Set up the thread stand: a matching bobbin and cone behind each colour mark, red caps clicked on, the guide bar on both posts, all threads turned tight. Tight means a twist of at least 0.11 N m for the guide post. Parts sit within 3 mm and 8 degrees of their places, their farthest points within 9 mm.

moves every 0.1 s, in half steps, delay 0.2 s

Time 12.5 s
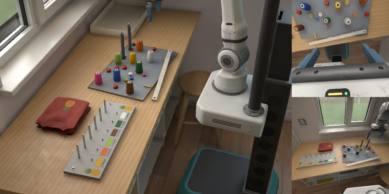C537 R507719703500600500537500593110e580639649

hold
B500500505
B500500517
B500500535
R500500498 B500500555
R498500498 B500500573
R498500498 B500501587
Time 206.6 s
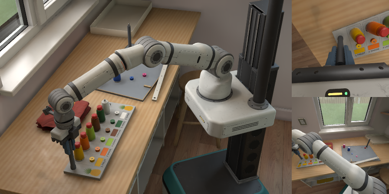C537 R426767522501600500568500573017e501693576

R500502500500616502500
R500502500500616502500
R500502500500616500500
R500502500500618500500
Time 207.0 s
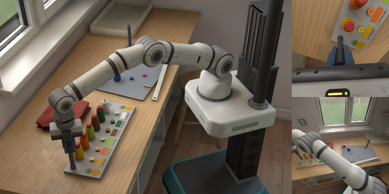C537 R426767522500600499600500499017e501693576

R500502500500610500500
R500502500502570500500
R500502500502528500500
hold
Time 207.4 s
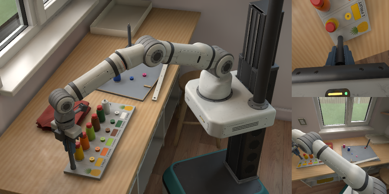C537 R426767522500600500575500434017e501693576

hold
R500502500500500500510
R500502500500500500507
hold
hold
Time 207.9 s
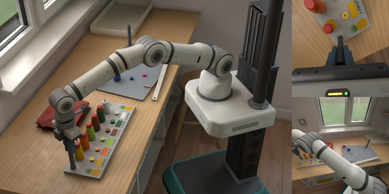C537 R426767522500600499573500432017e501693576

R500498500500490500500
R500498500500452500500
R500500500500412500500
R500500500500388502500
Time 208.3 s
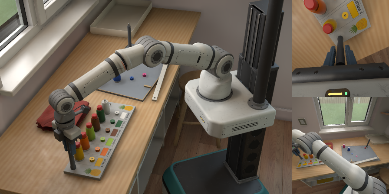C537 R426768522500600500577500436024e501693576

R500498500500384502500
R500498500502384500500
R500500500502384500500
R500500500500382500500
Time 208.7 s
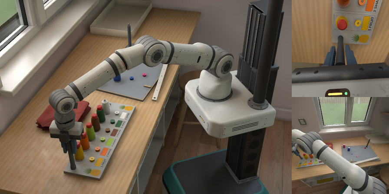C537 R426768522499600499600501509024e501693576

R500498502500382500500
R500498502500382500500
R500500500500384500500
R502500500500384500500
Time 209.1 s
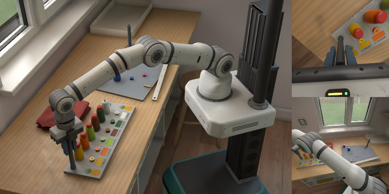C537 R426768522500600499560501580024e501692576

R502500500500384500500
R500500500500382500500
R500498500502382500500
R500498500502384502500
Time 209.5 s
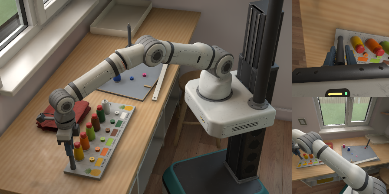C537 R426768522500600499482501598024e501693576

R502500500500384502500
R500500500500382500500
R500500500500382500500
R500500500500384500500
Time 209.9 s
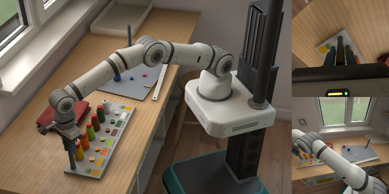C537 R426768522500600499415500553024e501693576

R502498502500384500500
R500498502502384500500
R500500500502382500500
R500500498500382500500
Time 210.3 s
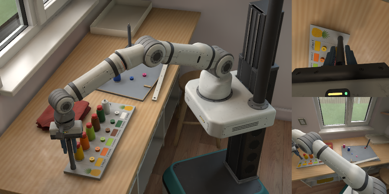C537 R426768522501600499404501472024e500693576

R500500500500384500500
R500500500500384502500
R500500500500382500500
R502498500500382500500
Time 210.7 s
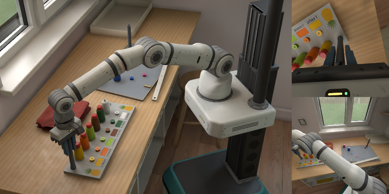C537 R426768522501600500456500410024e500693576

R500500502500392500500
R500500500500430500500
R500500500500472500500
hold
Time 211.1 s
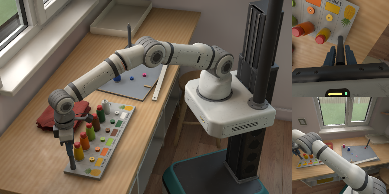C537 R426768522500600500532500405024e501693576

R500498500500500500491
hold
R500500500
hold
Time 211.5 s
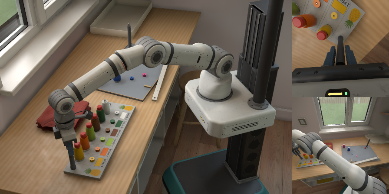C537 R426768522500600500537500407020e500693575

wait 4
R502500502
hold
hold
R502500502500546500500
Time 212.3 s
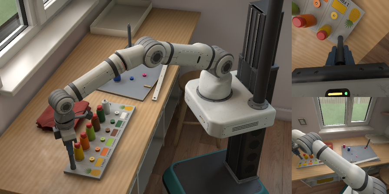C537 R426768522500600500537500407018e501693576

R502500502500592500500
R502500502500616500500
R502500502500618500500
R502500502500618500500
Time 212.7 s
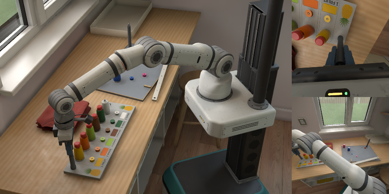C537 R426768522500600500487500401018e501693576

R502500502500618500500
R502500502500620500500
R502500500500620500500
R502500500500618500500
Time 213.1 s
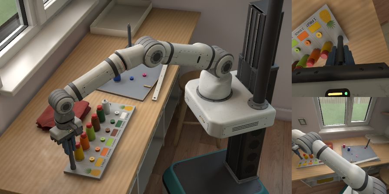C537 R426768522500600500418500443018e501693576

R502500500500618500500
R502500500500618500500
R500500500500616500500
R500500502500616500500
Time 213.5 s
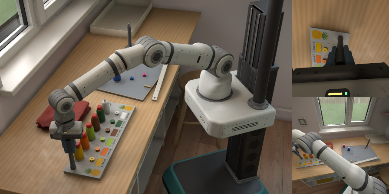C537 R426768522500600500403500523018e501693576

R500500502500612500500
R500500502500586500500
R500500502502558500500
R500500502502542500500
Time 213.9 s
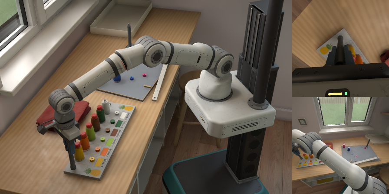C537 R426768522500600500445501583018e501693576

R500500502500538500500
R500500502500538500500
R500500502500544500500
R500500502500570500500
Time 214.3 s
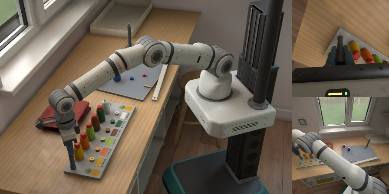C537 R426768522500600500471500596018e501693576

R500500502500598500500
R500500502500612500500
R500500502500616500500
R500498502500618500500
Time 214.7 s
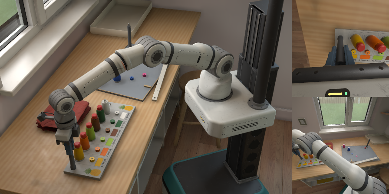C537 R427768522500600500532500595018e501693576

R500498502500618500500
R500498502500618500500
R500498502500616500500
R500498502500616500500
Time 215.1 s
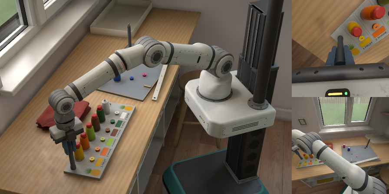C537 R426768522500600500592500539018e501693576

R502498502500618500500
R502498502500618500500
R502498502500610500500
R502498502500570500500
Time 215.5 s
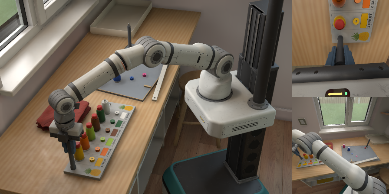C537 R426768522500600500591500458018e501693576

R502498502500528500500
hold
hold
R502498500500500500500
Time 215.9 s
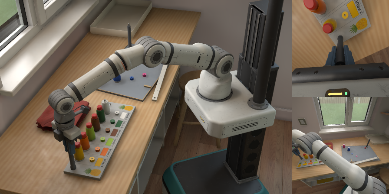C537 R426768522500600500573500432018e501693576

hold
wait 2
R500498500500500500500
hold
hold
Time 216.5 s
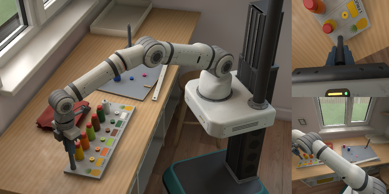C537 R426768522500600500573500432018e501693576

hold
R502498500500500500507
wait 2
R500500500
hold
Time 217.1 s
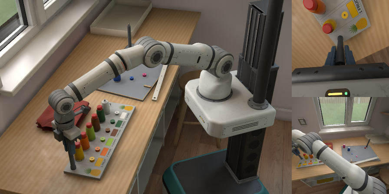C537 R426768522500600500573500431025e501693576

R500500502500468500500
R502498502500424500500
R502498502500394500500
R500500500500384500500
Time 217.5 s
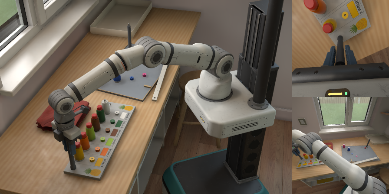C537 R426768522500600500582500443025e501693576

R500500500500382500500
R500500500500382500500
R500498500500384500500
R500498500500384500500
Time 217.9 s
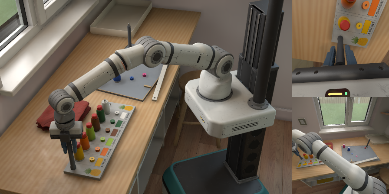C537 R426768522500600500598500521025e501693576

R502500502500382500500
R502500502500382500500
R500498500500384500500
R500498500500384500500
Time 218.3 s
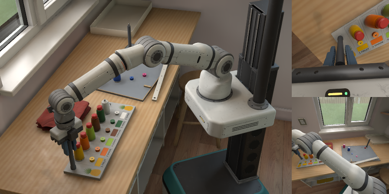C537 R427768522500600500550500587025e501692576

R500500500500382500500
R500500500500382500500
R500500500500384500500
R500500500500384500500
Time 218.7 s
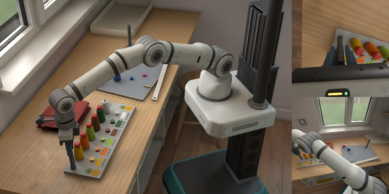C537 R426768522500600499469501595025e501693576

R502498500500384500500
R502498500500382500500
R500500500500382500500
R500500500500382500500
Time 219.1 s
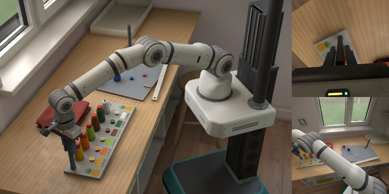C537 R427768522501600499409501542025e501693576

R500500500500384502500
R500498500500384502500
R500498500500384500500
R500500500502382500500
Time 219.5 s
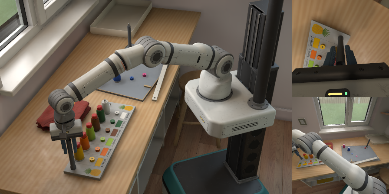C537 R427768522500600499408500460025e501693576

R500500502500382500500
R502500500500384500500
R500500502500384500500
R500500500500384500500
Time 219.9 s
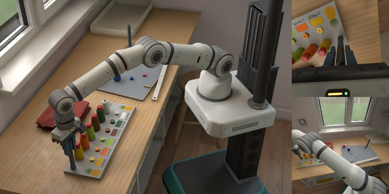C537 R426768522501600500468500405025e501693576

R500498500500412500500
R500498500500456500500
hold
R500500500500500500491
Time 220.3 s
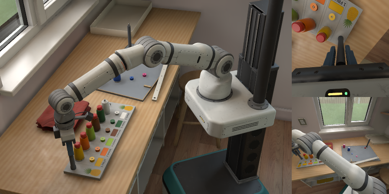C537 R426768522500600500536500407025e501693576

hold
hold
hold
hold
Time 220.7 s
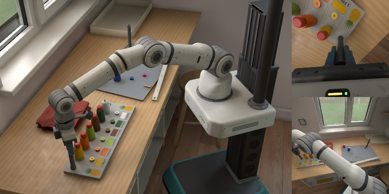C537 R426768522500600500537500407018e501693576

hold
R502500502500546500500
R502500502500592500500
R500500502500614500500
R500500502500618500500
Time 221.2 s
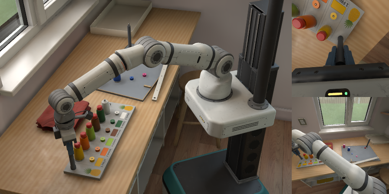C537 R426768522500600500517500402018e501693576

R500500502502618500500
R500500502502618500500
R502500502502618500500
R502500502502618500500
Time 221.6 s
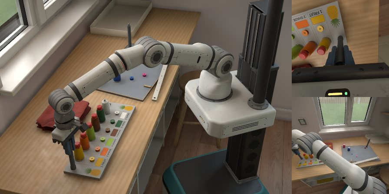C537 R426768522501600500439501420018e500693576

R502500502502616500500
R502500502502616500500
R502500502502618500500
R502500502502618500500
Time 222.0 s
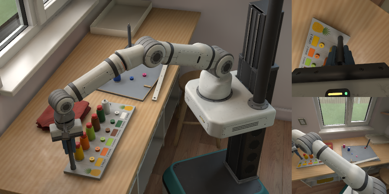C537 R426768522501600500400501491017e501693576

R502498502502616498500
R502498502502616498500
R502498502502618500500
R502498502500618500500
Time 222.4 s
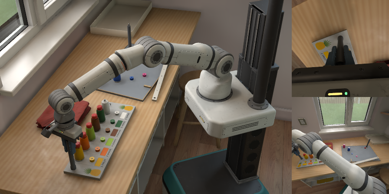C537 R426768522501600500427501568018e500693576

R502498502500616500500
R502498502500616500500
R502498502500618500500
R502498502500618500500
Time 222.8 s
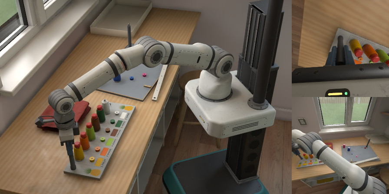C537 R426768522500600500501500600017e501693576

R502498502500616500500
R502498500500616500500
R502498500500618500500
R502498500500618500500
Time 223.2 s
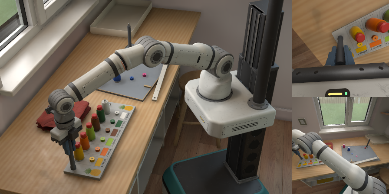C537 R426768522500600500575500566017e501693576

R502498500500616500500
R502498500500616500500
R502498502500618500500
R502498502500610500500
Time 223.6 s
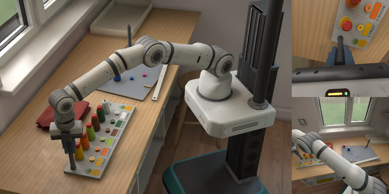C537 R426768522500600500599500489017e501693576

R500498502500570500500
R502498502500528500500
hold
hold
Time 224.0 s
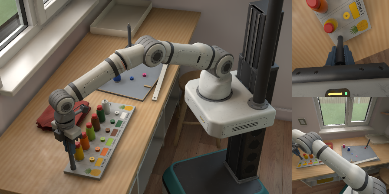C537 R426768522500600500574500433017e501693576

R500498502500500500507
hold
hold
hold
R502498500500490500500
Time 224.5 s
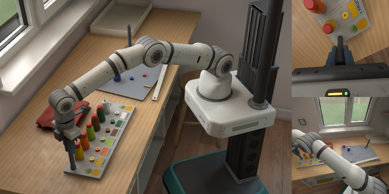C537 R426768522500600500573500432023e501693576

R502498498500452500500
R500498498500412500500
R500500500502388500500
R500500500502384500500
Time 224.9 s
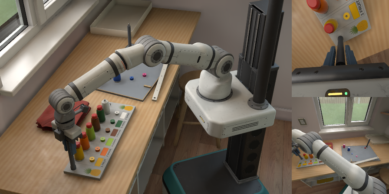C537 R427768522500600500586500450024e501693576

R500500500500384500500
R500500500500384500500
R500500502500382500500
R500498500500382500500
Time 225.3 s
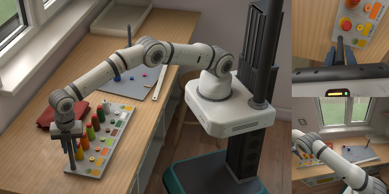C537 R426768522500600500596500529024e501693576

R500498500500384500500
R500500500500384500500
R502500500500382500500
R502500500500382500500
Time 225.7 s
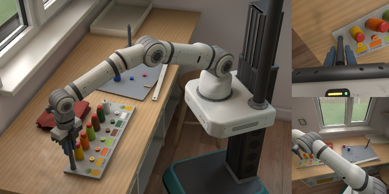C537 R426768522500600500543500590024e501692576

R500498500500384500500
R500500500500384500500
R500500502500384500500
R500500500500382500500
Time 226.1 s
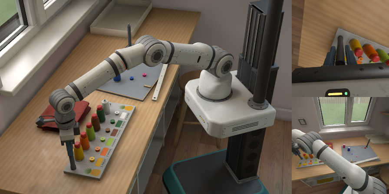C537 R426768522500600499462501592024e501692576

R500498500500382502500
R500500500500384502500
R502498500502384502500
R502500500502384500500
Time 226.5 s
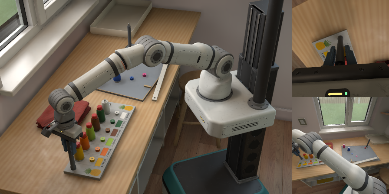C537 R426768522500600499406500533024e501692576

R500500500500382500500
R500500502500382500500
R500498500500384500500
R502498500500384500500
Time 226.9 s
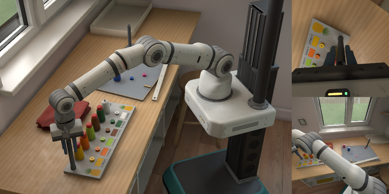C537 R426768522500600499412500453024e501692576

R500500500500382500500
R500500502500382502500
R500500500500384502500
R500498500500392500500
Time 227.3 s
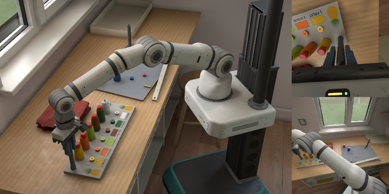C537 R426768522501600500476500403024e501693576

R500498500500430500500
R500500500500472500500
hold
R500500500500500500491
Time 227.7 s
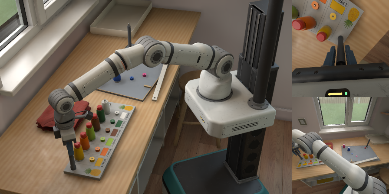C537 R426768522500600500537499407024e501693576

hold
hold
hold
hold
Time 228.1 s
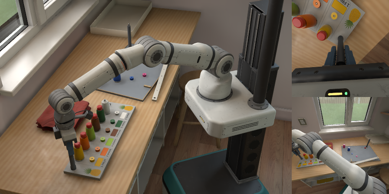C537 R426768522500600500537500407017e501693576

hold
R500498500500546500500
R500498500500592500500
R502498500500616500500
R502498502500616500500
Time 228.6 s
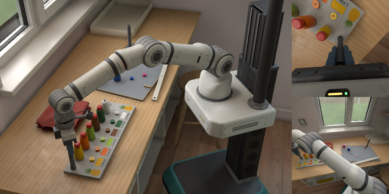C537 R426768522501600500517500401017e501693576

R500498502500616500500
R500498502500618500500
R502498502500618498500
R502498502500618498500
